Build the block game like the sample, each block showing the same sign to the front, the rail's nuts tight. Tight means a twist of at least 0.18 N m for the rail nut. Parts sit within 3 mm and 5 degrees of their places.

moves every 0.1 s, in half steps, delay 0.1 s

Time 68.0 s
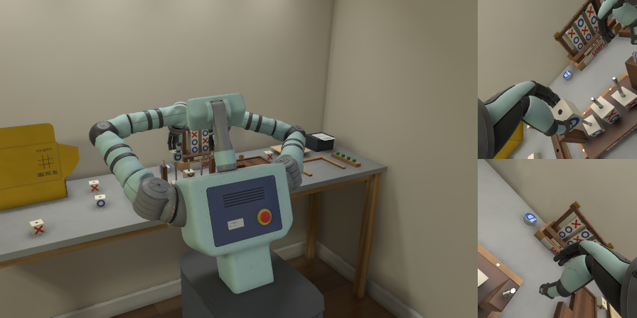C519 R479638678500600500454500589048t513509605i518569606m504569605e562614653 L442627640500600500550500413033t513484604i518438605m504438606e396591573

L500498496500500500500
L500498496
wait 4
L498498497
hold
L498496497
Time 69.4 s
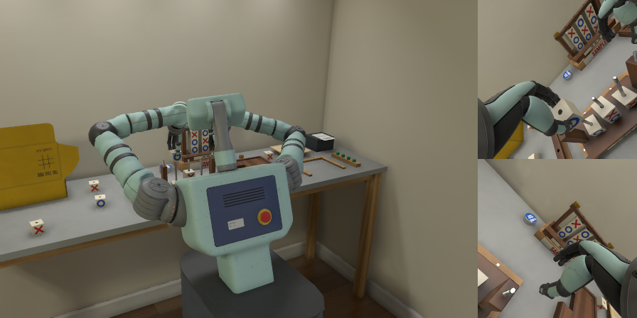C519 R479638678500600500454500589048t513509605i518569606m504569605e562614653 L442626640500600500547500412033t513484604i518438605m504438606e395592572

L498486497500516500500
L499492498500514500500
L499498498500510500500
L501502497500506500500
L501504497502504499500
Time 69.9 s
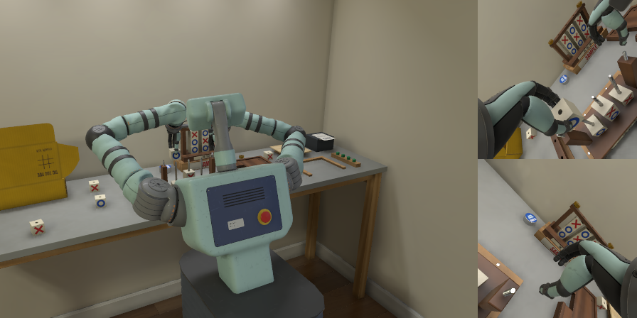C519 R479638678500600500454500589048t513509605i518569606m504569605e562614653 L441626640499600500537500407033t513484604i518438605m504438606e392594572

L501504497
L500502496500500500500
L501500497
hold
hold
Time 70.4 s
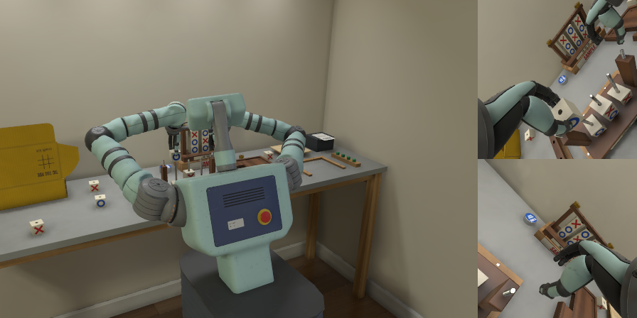C519 R479638678500600500454500589048t513509605i518569606m504569605e562614653 L441627640500600500536500407033t513484604i518438605m504438606e392595572

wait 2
L498500497
L499504498500502500500
L501510497
L501512497
L501506497
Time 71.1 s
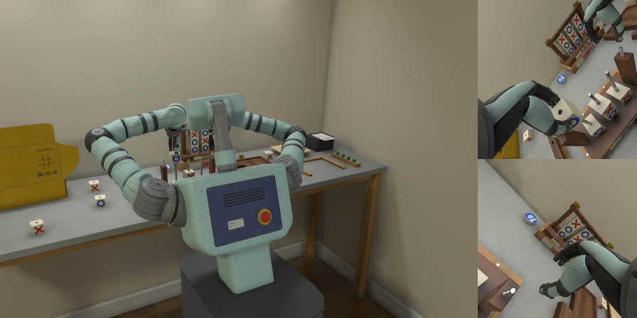C519 R479638678500600500454500589048t513509605i518569606m504569605e562614653 L441629640500600500535500406033t513484604i518438605m504438606e391596572

hold
hold
L501512497
L501530497
L501546497
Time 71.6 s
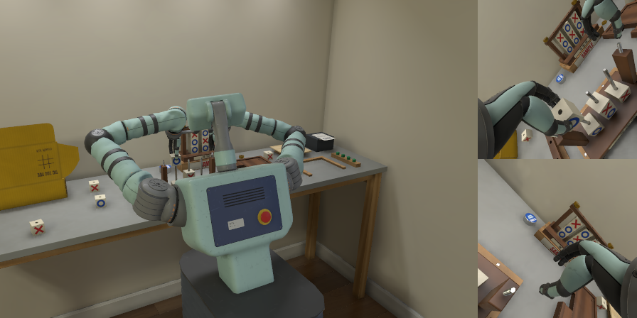C519 R479638678500600500454500589048t513509605i518569606m504569605e562614653 L442633640500600500535500407033t513484604i518438605m504438606e391598573

L501556497
L501556497t501488498i500506499m499505498
L501550497
L501538497e496534509
L501524497e498528508
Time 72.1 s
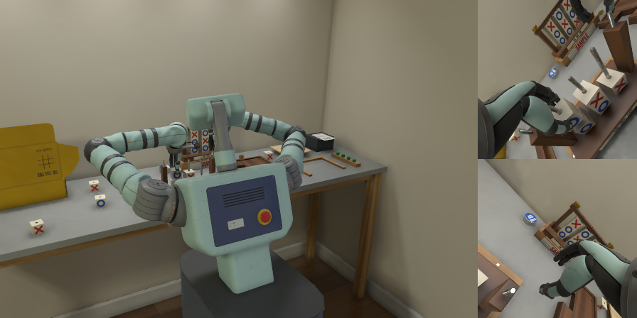C519 R479638678500600500454500589048t513509605i518569606m504569605e562614653 L442648640500600500535500406033t513484604i518438605m503438605e389607574

L501512497
L501504497t500491498i500504499m500503499
Lt500497500i500501500m500501500
Lt500501500i500499500m500499500
Lt500501500i500499500m500499500
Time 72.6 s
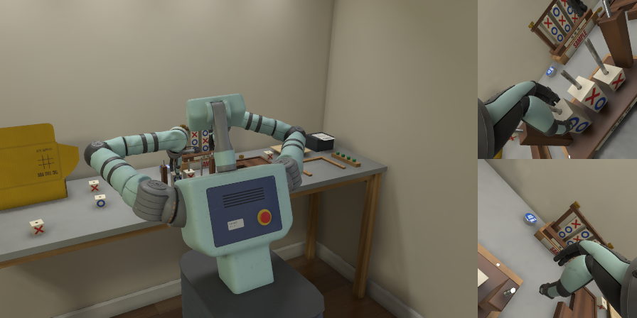C519 R479638678500600500454500589048t513509605i518569606m504569605e562614653 L442651640500600500535500406035t513485605i518437605m503437605e389609575

Lt500502500i500498500m500498500
Lt500502500i500498500m500498500
Lt500506500i500495500m500495500
Lt500505500
Lm501496500
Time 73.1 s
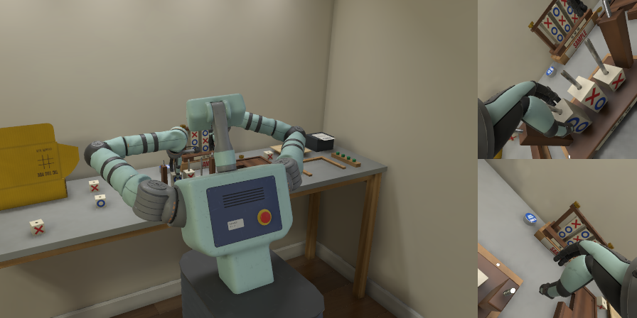C519 R479638678500600500454500589048t513509605i518569606m504569605e562614653 L442651640500600500535500406045t513490605i518432605m503432605e389609575

Lt500501500
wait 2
L498496497
L498482497
L501466497
L501452497
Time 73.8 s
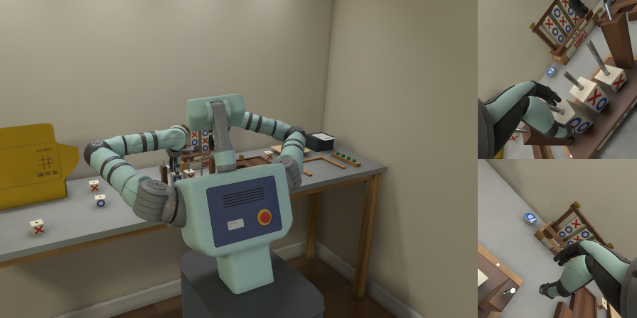C519 R479638678500600500454500589048t513509605i518569606m504569605e562614653 L442647640500600500535500406048t513491605i518431605m503430605e389607574

L501442497500498500500t500502500i500498500m500498500
L497442495
L489450490
L473470479500498500500
L456488466
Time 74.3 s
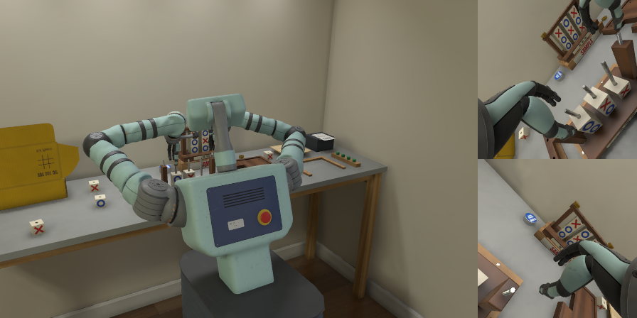C519 R479638678500600500454500589048t513509605i518569606m504569605e562614653 L439635638500600500537500407051t513493605i518429605m503428605e388599570

L437502452500496500500
L423508444500494500500
L417512438500494500500
L416514437500494500500
L415516439498492501500
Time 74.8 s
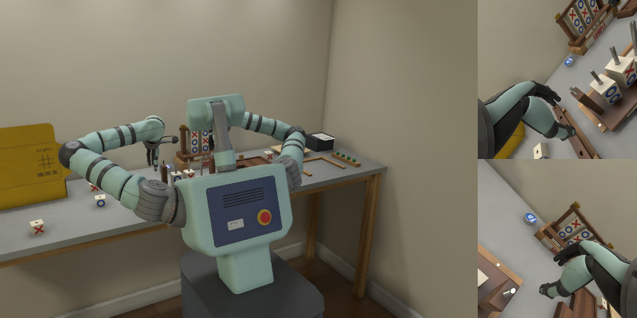C519 R479638678500600500454500589048t513509605i518569606m504569605e562614653 L418638623500600501541501409051t513493605i518429605m503428605e375603549

L415516439498492501500
L417514438498492501500
L417516438498492501500
L417516438500492500500
L417514438500492500500
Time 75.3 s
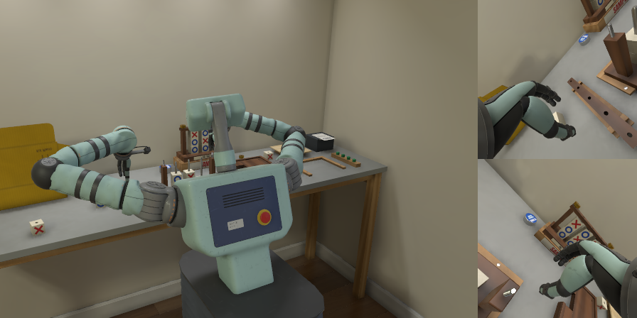C519 R478638678500600500454500589048t513509605i518569606m504569605e562614653 L394643606500600501548500412051t513493605i518429605m503428605e370606519

L417514441498492501500
L417514441498492501500
L418514440500492500500
L417514438500492500500
L417514438500492500500
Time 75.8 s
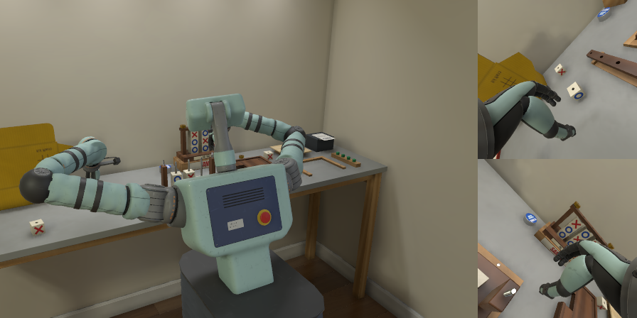C519 R478638678500600500454500589048t513509605i518569606m504569605e562614653 L370648589500600500554500416051t513493605i518429605m503428605e377602494

L418516440498494501500
L418514440498494501500
L418514440500492500500
L418514440501492502500e513502480
L421516441499494503500
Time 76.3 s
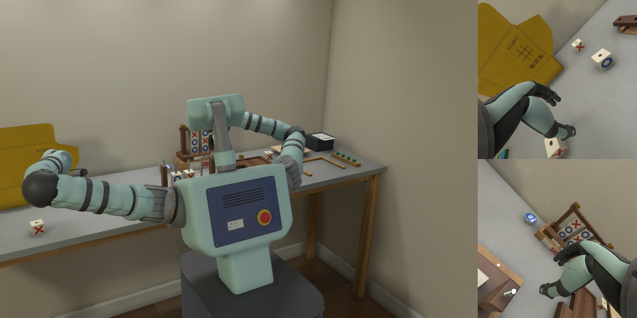C519 R478638678500600500454500589048t513509605i518569606m504569605e562614653 L347653573500600500560500420051t513493605i518429605m503428605e385599484

L432516450498496501500
L448516462498496501500
L469518477
L488518488
L497512495
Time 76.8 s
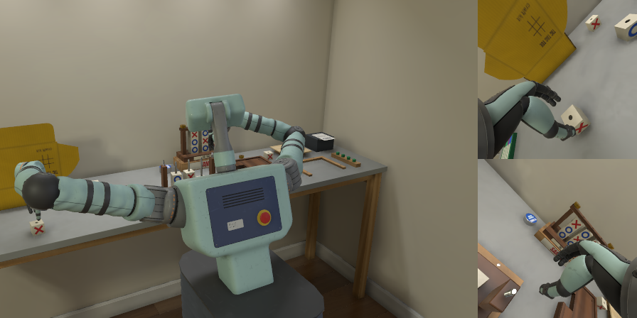C519 R478638678500600500454500589048t513509605i518569606m504569605e562614653 L334659564500600500562500421051t513493605i518429605m503428605e386600483

L501506497
hold
L504498500
hold
hold
